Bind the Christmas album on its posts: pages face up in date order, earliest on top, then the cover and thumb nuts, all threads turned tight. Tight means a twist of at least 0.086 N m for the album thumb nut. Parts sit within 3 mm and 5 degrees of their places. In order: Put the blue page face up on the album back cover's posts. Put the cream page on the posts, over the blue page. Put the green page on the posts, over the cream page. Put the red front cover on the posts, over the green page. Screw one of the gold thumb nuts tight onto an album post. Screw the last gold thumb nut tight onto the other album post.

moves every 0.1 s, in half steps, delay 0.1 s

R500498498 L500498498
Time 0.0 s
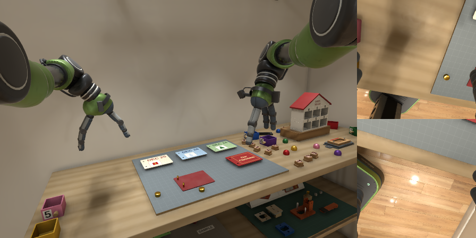C514 R563556401500600508571494571126t500425646i512574647m488574647e566487323 L437556407501600504585497553126t500575645i512426647m488426647e439498310

R492506496504492498500 L496486496504498500500
R478520495512480495500 L492466496508494500500
R459540489525460490500 L487434489514490501500
R439554484535440484500 L481402483520484501500
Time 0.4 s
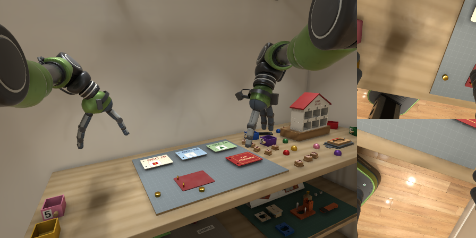C514 R560559401501599514563488577126t500425646i512574647m488574647e564489320 L436551407501600508583495555126t500575645i512426647m488426647e439499307

R426560473541424481500 L478380471526482502500
R418558465543412479500 L479366459528480502500
R419552455542406477500 L485376455526482502500
R421544447538402476500 L491396457522484501500
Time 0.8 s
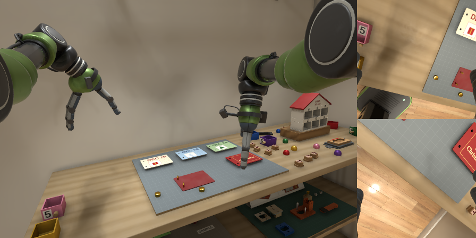C514 R547569397500592538519462591126t500425646i512574647m488574647e556499306 L432530402498597523577487562126t500575645i512426647m488426647e440504297

R426536439532400474500 L496430470514490501500
R430528432528400472500 L499462484
R435520424526400470500
R441514416522400467500
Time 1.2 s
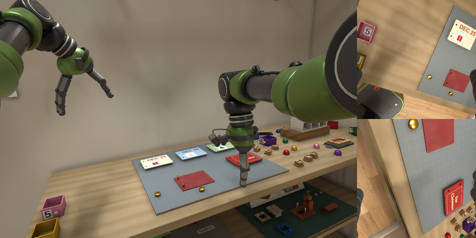C514 R534574386488585551461449577126t500425646i512574647m488574647e553506288 L431522398497596529574483565126t500575645i512426647m488426647e441505294

R449508411518400465500
R460504405516400463500 L500498496
R470498402514402461500
R480494401513402457500
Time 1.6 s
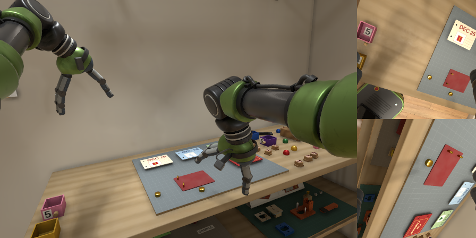C514 R526575371476584548417457535126t500425646i512574647m488574647e556509270 L431522398497596529574483565126t500575645i512426647m488426647e441505294

R490488403509404452500
R500484404509406448500 L502498498
R508478408507410446500
R517474413507414446500
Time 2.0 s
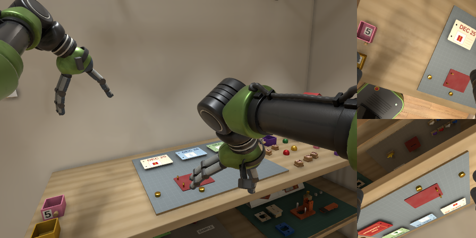C514 R525573355477589539403483481126t500425646i512574647m488574647e563509255 L431522398497596529574483565126t500575645i512426647m488426647e441505294

R521472427507426452500
R522474443504442460500
R516480463504462472500
hold
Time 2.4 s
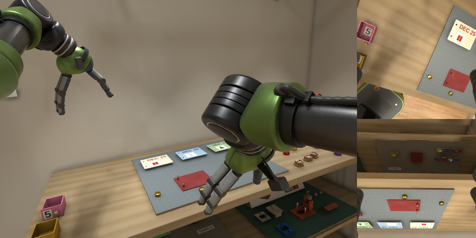C514 R529569345486593535416507447126t500425646i512574647m488574647e571508245 L431522398497596529574483565126t500575645i512426647m488426647e441505294

hold
R500498498500498498500
hold
hold
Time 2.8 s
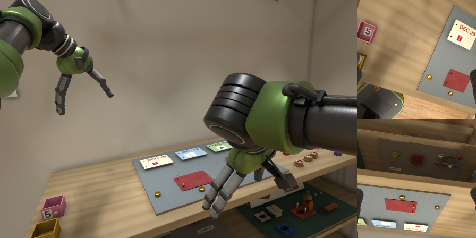C514 R529568344487593535418510444126t500425646i512574647m488574647e571507245 L431522398497596529574483565126t500575645i512426647m488426647e441505294

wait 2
R500500496 L502498496
L502496496
hold
R502498496 L500498496
hold
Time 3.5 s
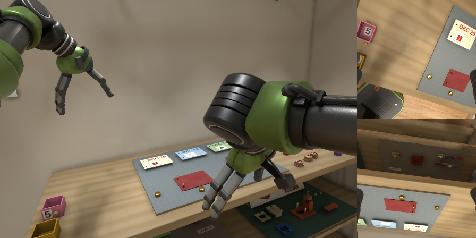C514 R529568344487593535418510444126t500425646i512574647m488574647e572507245 L432521398497596529574483565126t500575645i512426647m488426647e441505294

hold
hold
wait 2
R500498498e500506500 L500496498e500506504
Re500512500 Le500510506
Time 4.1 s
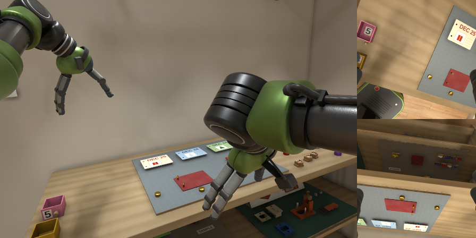C514 R529568344487593535418510444126t500425646i512574647m488574647e572507244 L431522398497596529574483565126t500575645i512426647m488426647e441505294

Re500518498 Le498516508
R500498498e500522498 Le497518510
Re500526498 Le497522512
Re500532498 Le497526514
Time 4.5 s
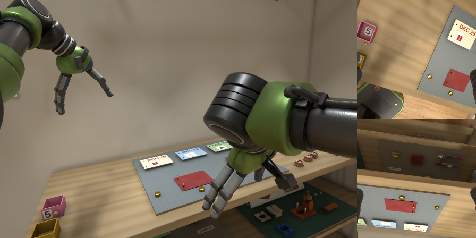C514 R529568343487593535418510444126t500425646i512574647m488574647e572510244 L431521398497596529574483565126t500575645i512426647m488426647e441507294

Re500536498 Le497530518
Re500540498 Le495534520
Re500544500 L502496498e495536522
Re498548500 Le495538524
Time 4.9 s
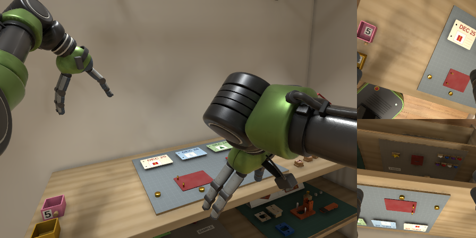C514 R529568343487593535418510444126t500425646i512574647m488574647e572517244 L431521398497596529574483565126t500575645i512426647m488426647e440514298

R500498498e498552502 Le494540526
Re498554504 Le492540528
Re496554504 Le492540530
Re496554506 Le492540530
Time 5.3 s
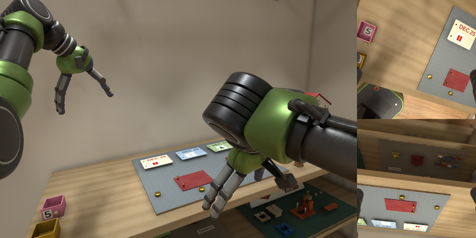C514 R529568343487593535418510444126t500425646i512574647m488574647e572526244 L432521398497596529574483565126t500575645i512426647m488426647e439521302

Re494554506 Le492538530
Re494554508 Le492536530
Re493554510 Le492536532
Re491556509 L500498498e492536532
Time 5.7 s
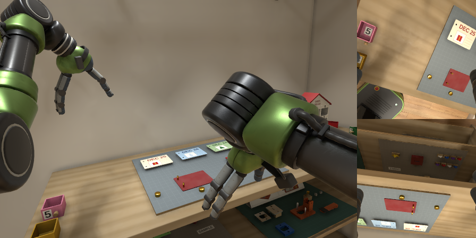C514 R529568344487593535418510444126t500425646i512574647m488574647e571535245 L432521398497596529574483565126t500575645i512426647m488426647e437527307

Re491556511 Le492534534
Re489556513 Le492534534
Re489556515 Le492532534
Re487556515 Le492532534
